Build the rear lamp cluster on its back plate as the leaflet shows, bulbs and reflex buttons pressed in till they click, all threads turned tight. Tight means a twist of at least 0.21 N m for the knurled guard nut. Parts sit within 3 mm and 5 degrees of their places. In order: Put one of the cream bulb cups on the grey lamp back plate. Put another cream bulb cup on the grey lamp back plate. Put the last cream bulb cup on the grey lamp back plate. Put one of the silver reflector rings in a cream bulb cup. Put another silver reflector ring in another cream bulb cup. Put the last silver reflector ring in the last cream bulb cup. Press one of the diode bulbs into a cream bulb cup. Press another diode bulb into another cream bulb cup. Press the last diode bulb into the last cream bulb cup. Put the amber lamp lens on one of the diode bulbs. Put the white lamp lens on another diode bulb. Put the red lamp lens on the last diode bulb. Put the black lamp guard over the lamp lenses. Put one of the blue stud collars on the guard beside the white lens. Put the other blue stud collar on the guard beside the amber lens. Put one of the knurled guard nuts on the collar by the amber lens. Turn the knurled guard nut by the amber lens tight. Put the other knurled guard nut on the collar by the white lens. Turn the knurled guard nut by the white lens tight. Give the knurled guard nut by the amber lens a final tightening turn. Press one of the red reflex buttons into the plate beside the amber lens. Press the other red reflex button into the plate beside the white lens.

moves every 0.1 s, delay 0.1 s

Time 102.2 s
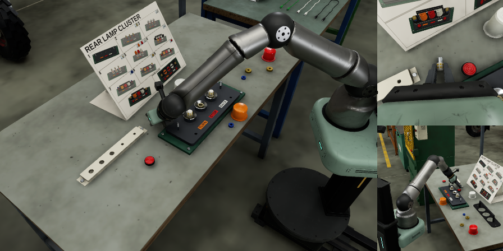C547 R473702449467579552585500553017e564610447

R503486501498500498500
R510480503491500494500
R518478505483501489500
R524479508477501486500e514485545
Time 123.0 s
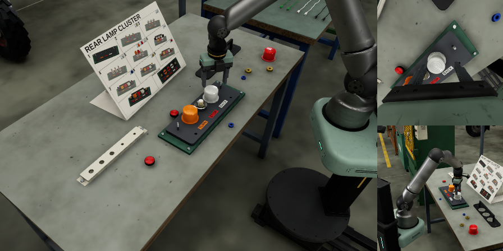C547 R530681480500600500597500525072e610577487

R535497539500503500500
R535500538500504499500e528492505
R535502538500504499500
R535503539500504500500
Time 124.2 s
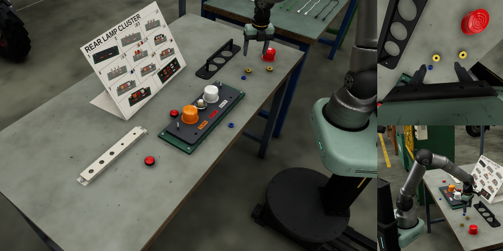C547 R579683533500600500600500507072e640571492

R535504539501503500500e515505511
R533507536501503499500
R530510533500503499500
R523512526500503500500
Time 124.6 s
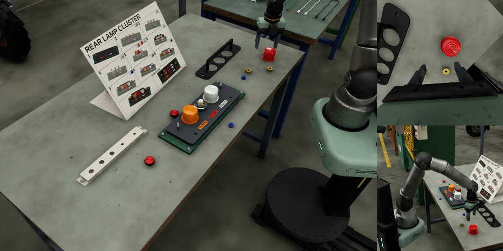C547 R592685547500600500600500503072e646574498

R514513516
R506510507
R502507502
hold
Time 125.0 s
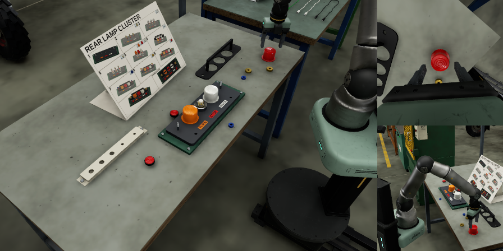C547 R597690554500600500600500501072e647576502

R500501500
hold
hold
R499507500
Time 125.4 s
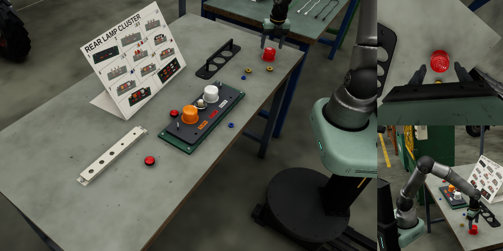C547 R597690554500600500600500501072e647577502

R499514499
R500516499
R500514500
R500510500
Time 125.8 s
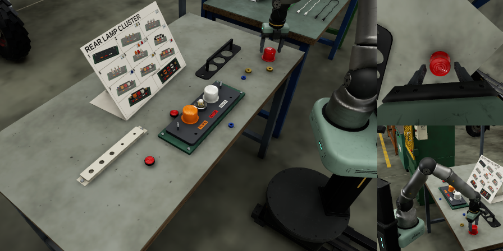C547 R597696553500600500600500501072e646579505

R500506500
hold
hold
hold
hold
R500500500500500500471
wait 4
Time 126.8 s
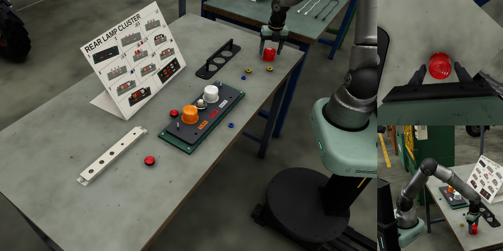C547 R597698553500600500600500501072e646579506

hold
hold
hold
R500498500
R500491499e504497497
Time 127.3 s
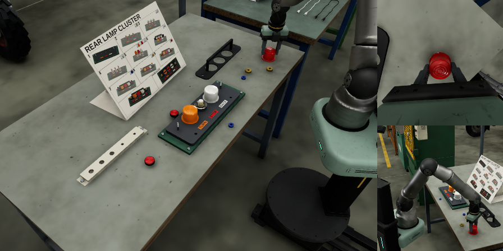C547 R597698553500600500600500501053e646579506

R499482498e505493491
R495468495e503488482
R489458489500499500500
R482460479500498500500
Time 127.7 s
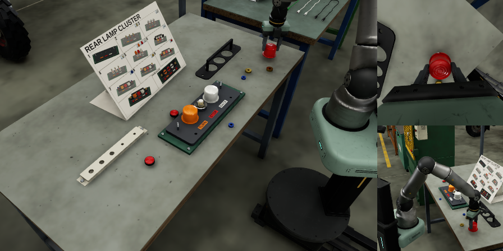C547 R596687552500600500600500501053e647574498

R474467471500498500500
R468478464500497500500
R466488461499497500500
R465496460499497500500e488497491
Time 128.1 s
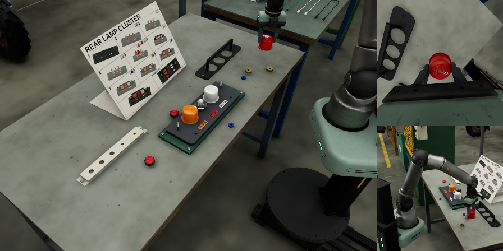C547 R584675538500600501600500505053e642569487

R464499460500497500500e488499495
R464500460500497500500
R464500460499496500500
R465500459499496500500
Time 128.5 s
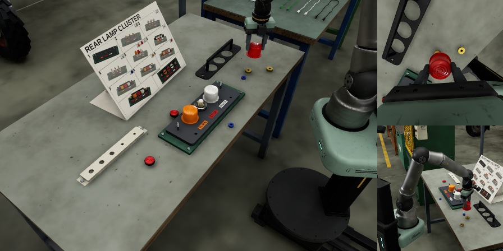C547 R568674520500600500600500510053e636569485

R465500459500497500500
R464500459500497501500
R464500460500497501500e480506504
R464500460500497500500
